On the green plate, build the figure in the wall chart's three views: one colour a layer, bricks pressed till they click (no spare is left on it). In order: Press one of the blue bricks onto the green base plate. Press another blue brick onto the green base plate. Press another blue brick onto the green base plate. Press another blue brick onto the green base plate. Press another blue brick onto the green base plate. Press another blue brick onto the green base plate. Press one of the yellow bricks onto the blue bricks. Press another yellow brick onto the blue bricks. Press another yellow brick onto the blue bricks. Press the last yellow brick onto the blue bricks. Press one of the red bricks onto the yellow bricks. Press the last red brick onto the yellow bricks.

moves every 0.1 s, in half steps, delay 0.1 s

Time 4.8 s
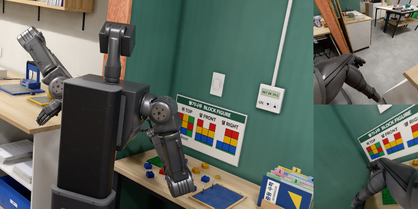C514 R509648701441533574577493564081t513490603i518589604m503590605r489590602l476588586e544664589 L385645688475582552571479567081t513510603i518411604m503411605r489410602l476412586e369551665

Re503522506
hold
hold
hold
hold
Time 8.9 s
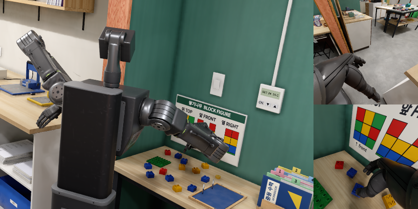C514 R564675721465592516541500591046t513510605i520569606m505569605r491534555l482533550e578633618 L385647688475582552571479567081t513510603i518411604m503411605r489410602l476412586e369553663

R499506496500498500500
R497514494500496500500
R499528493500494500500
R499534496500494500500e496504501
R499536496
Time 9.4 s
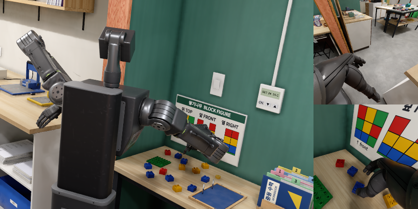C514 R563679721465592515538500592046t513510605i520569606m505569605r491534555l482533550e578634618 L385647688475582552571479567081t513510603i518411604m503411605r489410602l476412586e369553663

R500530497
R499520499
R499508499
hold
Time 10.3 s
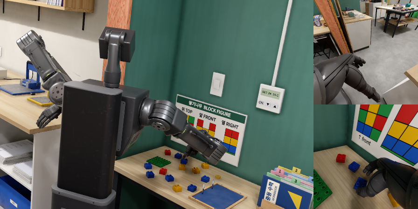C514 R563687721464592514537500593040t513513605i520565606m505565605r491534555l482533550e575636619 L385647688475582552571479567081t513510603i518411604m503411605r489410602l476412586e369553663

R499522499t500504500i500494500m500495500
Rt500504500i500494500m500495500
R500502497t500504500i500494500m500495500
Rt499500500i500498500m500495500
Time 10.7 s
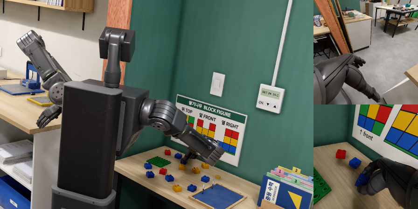C514 R563691721464592514537500593030t513517605i520559606m505560605r491534555l482533550e575637619 L385647688475582552571479567081t513510603i518411604m503411605r489410602l476412586e369553663

Rt500506499i500496499m500497499
Rt501518495i499491497m500493497r500500498l500500498
Rt503529491i499487496m500489495l501500498
Rt503531489i498486495m499487494r500500497
Ri498484495m499486494l501501498
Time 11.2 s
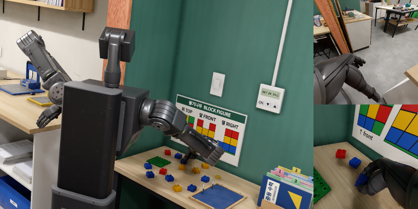C514 R563691721465592514538500593026t513519604i520557605m506558605r492534554l482533549e575637619 L385647688475582552571479567081t513510603i518411604m503411605r489410602l476412586e369553663

Rr500500498
R494486497500502500500r500500498l500500498
R486466497500506500500r500500498l500500498
R459456496500512500500
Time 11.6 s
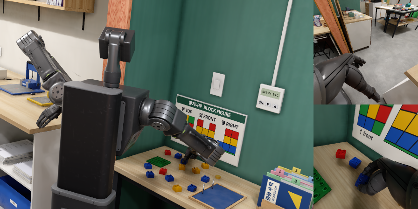C514 R563690721465592514538500592026t513519604i520557605m505557605r492534551l482533546e575637618 L385647688475582552571479567081t513510603i518411604m503411605r489410602l476412586e369553663

R425462493500520500500m500486495r500500498l500500498
R397474490500526500500
R381486492500530500500
R387490492500530500500r500501498l500501499
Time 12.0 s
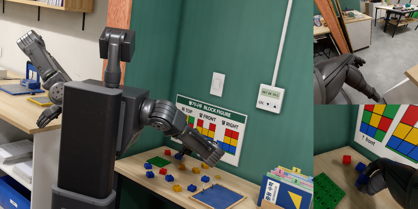C514 R553685720466592517546500589026t513519604i520557605m505558605r492534549l482533545e574639618 L385647688475582552571479567081t513510603i518411604m503411605r489410602l476412586e369553663

R400490493501526501500
R428492493501520501500
R458504494e477514511
R483512497500504500500
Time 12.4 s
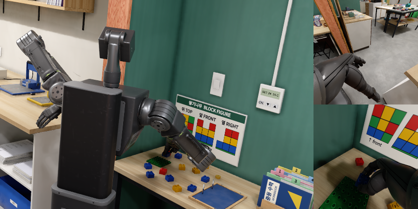C514 R535683719469592523561500580026t513519604i520557605m506558605r492535548l482534544e565646621 L385647688475582552571479567081t513510603i518411604m503411605r489410602l476412586e369553663

hold
hold
hold
hold
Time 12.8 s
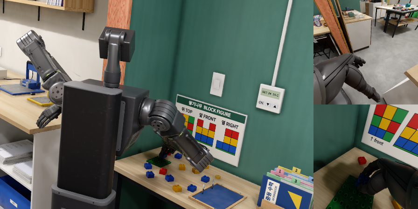C514 R534685719470592523561500579026t513519604i520557605m506558605r492535548l482534544e565646621 L385647688475582552571479567081t513510603i518411604m503411605r489410602l476412586e369553664

hold
hold
hold
R503500497
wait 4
R499508499
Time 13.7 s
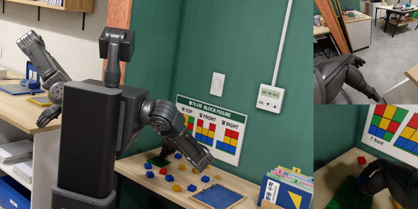C514 R534685719470592523561500579026t513519604i520557605m506558605r492535548l482534544e565646621 L385647688475582552571479567081t513510603i518411604m503411605r489410602l476412586e369553664

R499516499
R499520499
R499516499
R501510499
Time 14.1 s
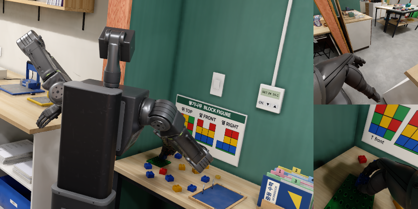C514 R534688719470592523561500579026t513519604i520557605m506558605r492535548l482534544e564647621 L385647688475582552571479567081t513510603i518411604m503411605r489410602l476412586e369553664

R503504500499502501500
R504502501
R503502503t504530489m499486494r500501499l500501499
R500510500500500500500
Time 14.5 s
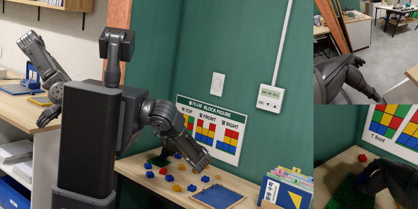C514 R534689720469592523562501579026t513519604i520557605m506557605r492535548l482534543e564647621 L385647688475582552571479567081t513510603i518411604m503411605r489410602l476412586e369553664

R500518497
R499518496
hold
hold
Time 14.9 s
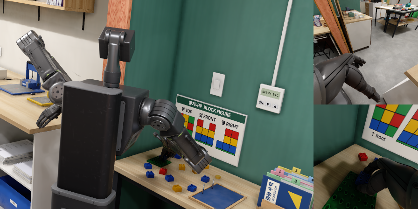C514 R534691720469592523562501579026t514519604i520557605m505557605r492536547l481535543e563648621 L385647688475582552571479567081t513510603i518411604m503411605r489410602l476412586e369553664

hold
R499508499
R499510499
R499512499
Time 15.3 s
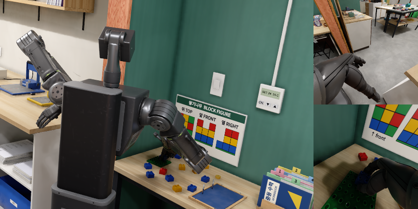C514 R534691720469592523561501579026t515519604i520557605m505557605r492536547l481535543e563648621 L385647688475582552571479567081t513510603i518411604m503411605r489410602l476412586e369553664

hold
hold
R499502499t500529489
R500494497
R497490497
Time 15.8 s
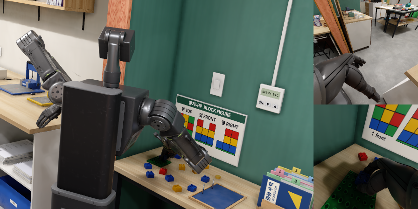C514 R534691720469592522561502579026t515519604i520557605m505557605r492536547l481535543e563648621 L385647688475582552571479567081t513510603i518411604m503411605r489410602l476412586e369553664

hold
R496490496
R499492496
hold
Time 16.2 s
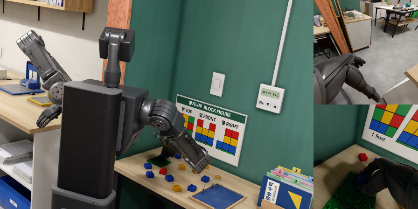C514 R534690719469592523561501579026t514519604i520557605m505557605r492536547l481535543e563648621 L385647688475582552571479567081t513510603i518411604m503411605r489410602l476412586e369553663

hold
hold
hold
R503502500
R506504500500502503500
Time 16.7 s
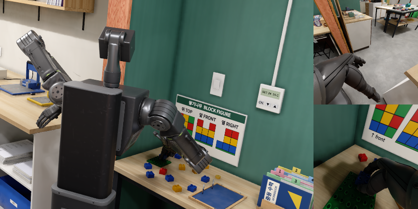C514 R534689719469592523562501579026t514519604i520557605m505557605r492536547l481535543e563648621 L385647688475582552571479567081t513510603i518411604m503411605r489410602l476412586e369553664

R506508500
R503508500
R501506499
hold
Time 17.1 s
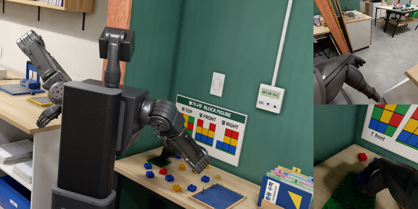C514 R535690720468592523562502578026t514519604i520557605m505557605r492536547l481535543e563648621 L385647688475582552571479567081t513510603i518411604m503411605r489410602l476412586e369553664

R500500497
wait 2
Rt500516496i499492498m500493498
R500498497t500499500i500499500m500499500
Ri500501500m500501500
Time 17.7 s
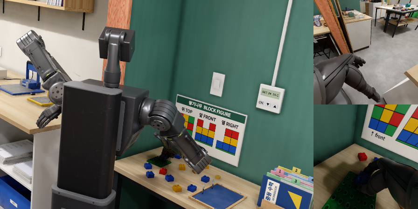C514 R534691720468592523562502578027t514518605i520558605m505558605r492536547l481535543e563648621 L385647688475582552571479567081t513510603i518411604m503411605r489410602l476412586e369553664

R500496497t500499500i500502500m500502500
Rt500499500i500502500m500502500
R500496500t500498500i500503500m500503500
R500490500501498499500t500497500i500504500m500504500r500500502l500499503
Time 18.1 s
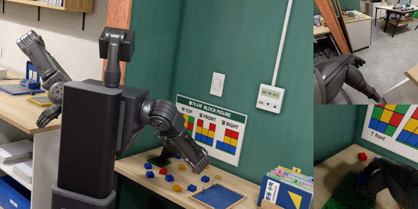C514 R534690720468592523562502578032t514516605i520560606m505561605r492536547l481535543e563648621 L385647688475582552571479567081t513510603i518411604m503411605r489410602l476412586e369553664

R499484499503498497500t499499500i500503500m500502500r500499503
R499484499i500501500r500498506l501498505
Rt499501500l500500503
R500496497501500499500r500500503l500500502
